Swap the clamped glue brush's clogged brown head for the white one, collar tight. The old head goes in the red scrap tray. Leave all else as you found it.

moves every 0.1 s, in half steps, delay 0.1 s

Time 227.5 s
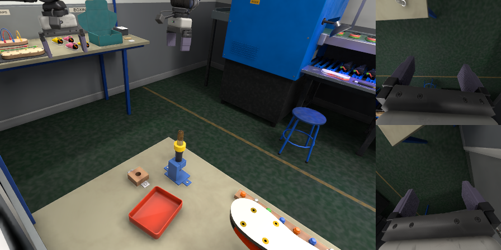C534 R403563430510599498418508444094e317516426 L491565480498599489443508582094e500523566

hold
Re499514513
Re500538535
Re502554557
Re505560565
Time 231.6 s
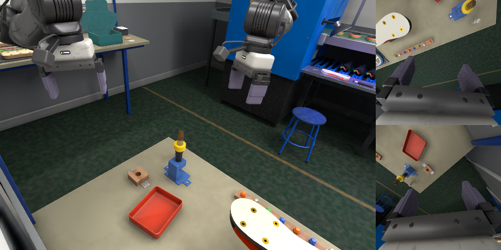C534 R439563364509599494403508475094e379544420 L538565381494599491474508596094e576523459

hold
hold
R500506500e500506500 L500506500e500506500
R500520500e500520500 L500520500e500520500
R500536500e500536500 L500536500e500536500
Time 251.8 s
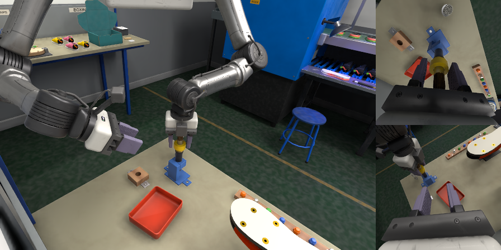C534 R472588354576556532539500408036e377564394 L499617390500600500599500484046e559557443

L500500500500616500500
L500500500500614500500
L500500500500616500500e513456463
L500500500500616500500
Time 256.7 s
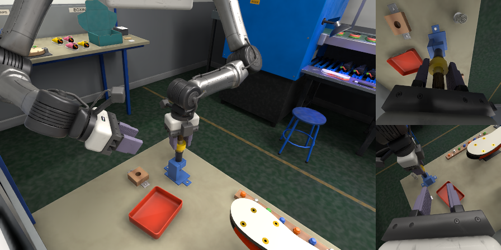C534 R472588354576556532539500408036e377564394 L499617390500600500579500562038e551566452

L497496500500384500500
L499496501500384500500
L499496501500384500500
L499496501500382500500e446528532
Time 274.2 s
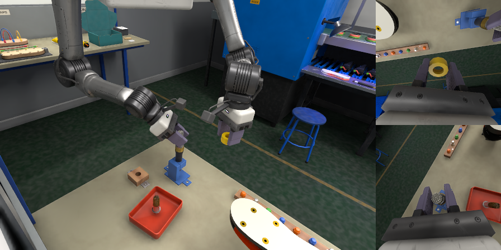C534 R502612389576564491488500401035e400581440 L533596374500600500454500589038e551566452

hold
R497498500
R487492502
R473484502
R456476506
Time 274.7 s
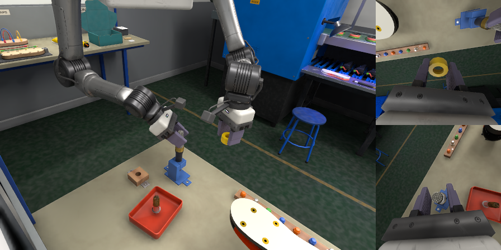C534 R501611389576564490488500401036e397581440 L533596374500600500454500589038e551566452

R441470508 L496500502
R431468510 L485498508
R421472511 L464498515
R410480512 L439498528
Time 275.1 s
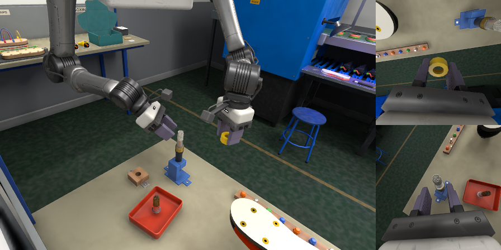C534 R488605391576564490488499401036e384578443 L531596375500600500454500589038e550567453

R400486513 L416498537
R397486514 L402496543
R403486513 L401496545e454522514
R413488512 L408500543e457518514
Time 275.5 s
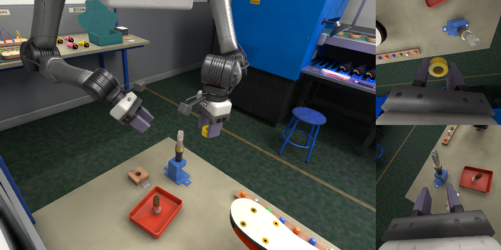C534 R468602394576565490488500401036e364568445 L514595383500600500454500589038e541572456

R427490511 L423506535
R449494507 L447520525
R472496504 L471532514
L492540506
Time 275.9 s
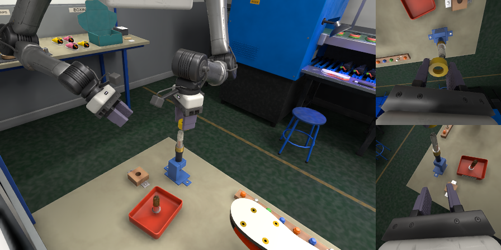C534 R454600396576564490488499401036e352560446 L499598389500600500454500589038e535575460

R497500500 L499540501
L500536500
L500526500
L500514500
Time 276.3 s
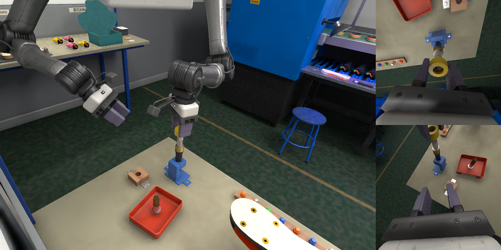C534 R454600396576564490488500401036e352559446 L499605389500600500454500589038e534576462

hold
hold
L500512500
L500524500
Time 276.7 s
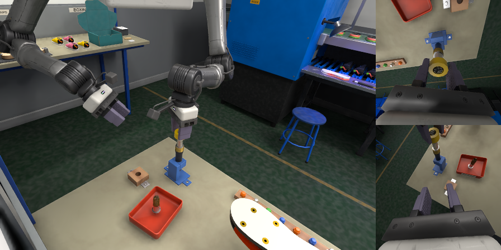C534 R454600396576564490488500401036e352559446 L499607389500600500454500589038e534576462

L501536501e504502504
L500540500
L501540499
L499532501
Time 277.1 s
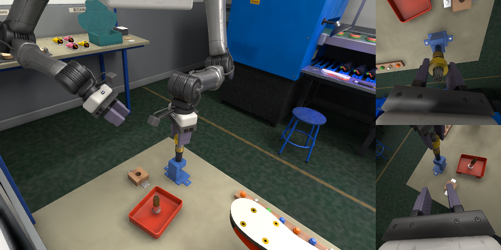C534 R454600396576564490488500401036e352559446 L499614389500600500454500589038e534576463

R500500500 L499524501
L500516500500508500500
L500512500500546500500
L500512500500588500500e549480477
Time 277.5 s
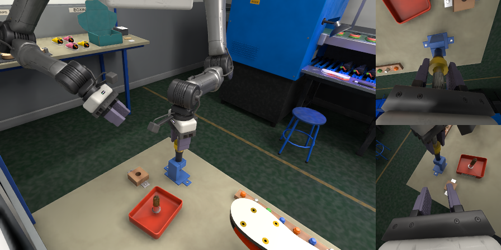C534 R454600396576564490488500401036e352559446 L499617389500600500455500589038e534576463

L500512500500612500500e560472468
L500512500500616500500e557470465
L500512500500616500500e551470466
L500512500500616500500e545468466
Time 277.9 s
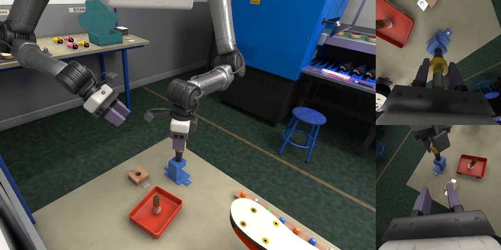C534 R454600396576564490488500401036e352559446 L499617390500600500532500595038e546570456

L500512500500618500500e543466466
L500512497500618500500e538464465
L500512497500618500500e534464463
L500512497499618501500e530462465
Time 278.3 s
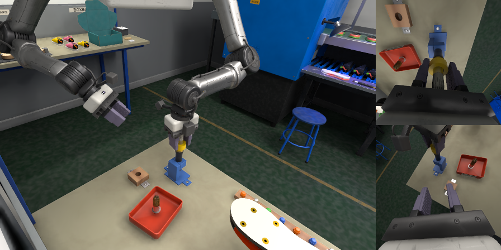C534 R454600396576564490488500401036e352560446 L499617390500600500591500541038e555562448

L499512499499618501500e527462465
L499512499500618500500
L499512499500616500500
L499512499500616500500
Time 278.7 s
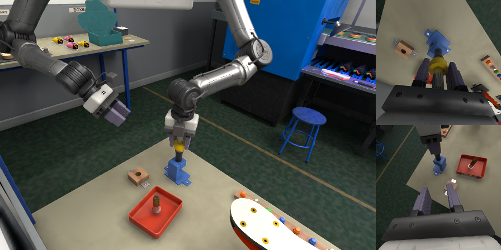C534 R454600396576564490488500401036e352559446 L499618390500600500592500460038e560554441

L499512499499618501500
L499512499499618501500e510460463
L499512499500618500500
L499512499499618499500
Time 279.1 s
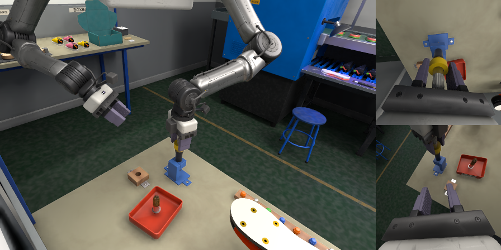C534 R454600396576564490488500401036e352559446 L499618390500600500534500406038e563546434

L499512499499618501500
L497512500500618500500
L497512500499618499500
L497510500499618501500e493462466
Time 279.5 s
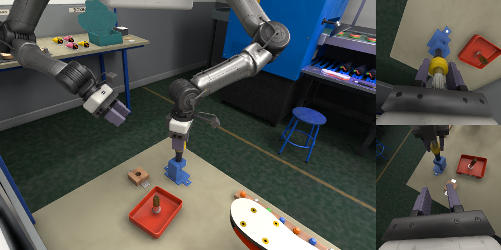C534 R454600396576564490488500401036e352559446 L499618389500600500454500411038e563538427

L497510500500618500500e492462468
L497510500500616500500e489464468
L497510500499616501500e489466471
L499510501499618501500
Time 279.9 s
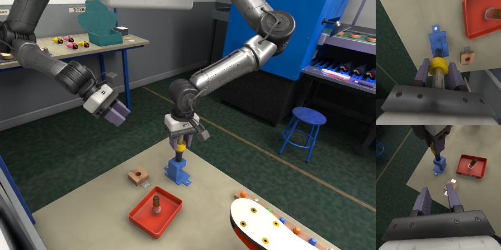C534 R454600396576564490488500401036e352560446 L499618389500600500404500473038e562530421

L499510501500618500500
L499510501500610500500
L500510500500572500500
L500510500500530500500
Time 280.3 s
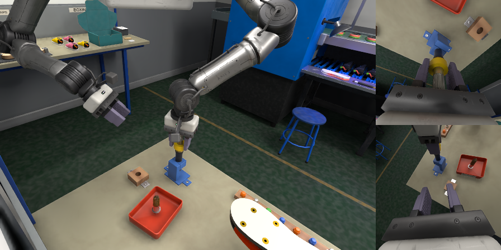C534 R454600396576564490488500401036e352560446 L499618389500600500412500548038e559524416

hold
hold
L500500500
hold
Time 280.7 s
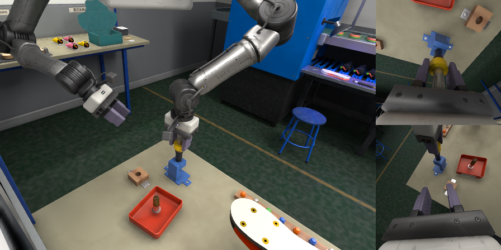C534 R454600396576564490488500401036e352560446 L499618389500600500415500553038e559523416

hold
hold
L500500500500500500510
L500500500500500500508
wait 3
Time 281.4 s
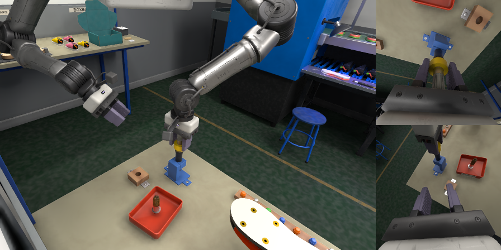C534 R454600396576564490488500401036e352560446 L499618389500600500415500553045e559523416

hold
L500500500500498500500
L500504500500464500500
L500508500500420500500
L499508501500392500500
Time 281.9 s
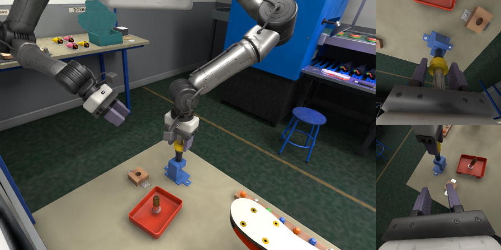C534 R454600396576564490488500401036e352560446 L499618389500600500408500539046e560526418

L500504500500384500500
L500502500500384500500
L500500500499384499500
L500500500499384499500e507534528
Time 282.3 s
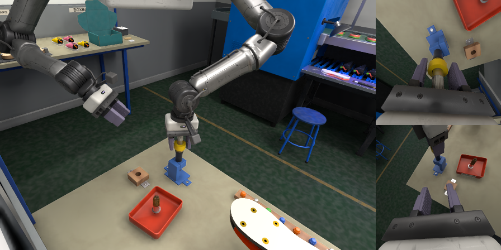C534 R454600396576564490488500401036e352560446 L499619389500600501409500460046e562535424

L500500500500384500500
L500500500500384500500
L500500500500384500500
L500500500500384500500
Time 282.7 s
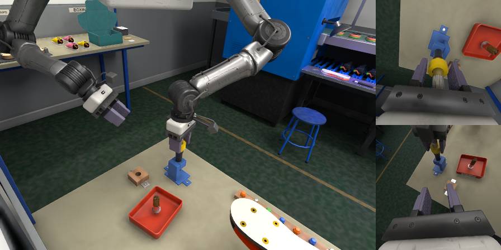C534 R454600396576564490488500401036e352560446 L499619389500600500468500405046e563542430

L501500501500384500500e497536530
L500500500499384499500
L500500500499386499500
L500500500500384500500
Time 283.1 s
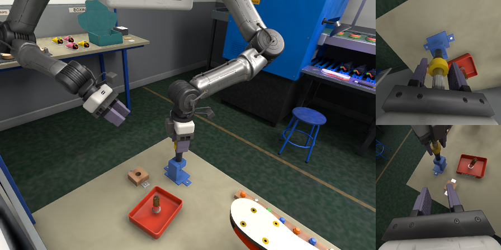C534 R454600396576564490488500401036e352560446 L499619389500600500547500412046e561550437

L500500500500384500500
L500500500500384500500e483536533
L499500501500386500500
L500500500500386500500
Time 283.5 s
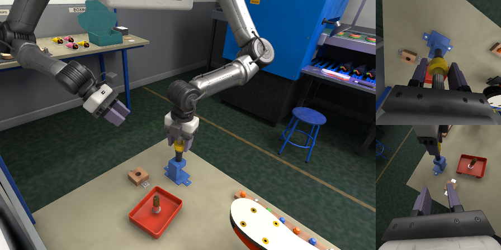C534 R454600396576564490488500401036e352560446 L499619390500600500597500475046e558558444

L500500500500384500500
L499500499499384499500
L499500499499384499500e467534532
L499500501500384500500
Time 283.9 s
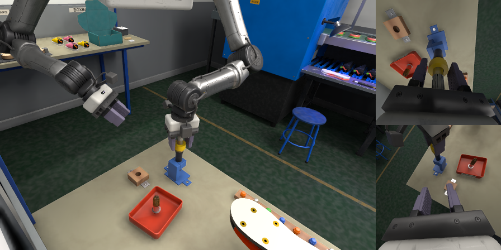C534 R454600396576564491488500401036e352560446 L499618389500600500584500554046e551566452

L500498500500384500500
L499500501500386500500
L497500500499386499500e450528533
L500500500499386499500
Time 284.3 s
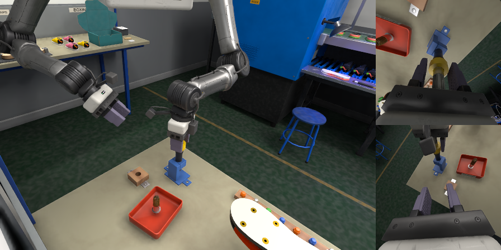C534 R454600396576565490488500401036e352560446 L499618389500600500518500598046e542573459

L501498499500386500500
L500500500500420500500e461518521
L499500501500466500500
hold
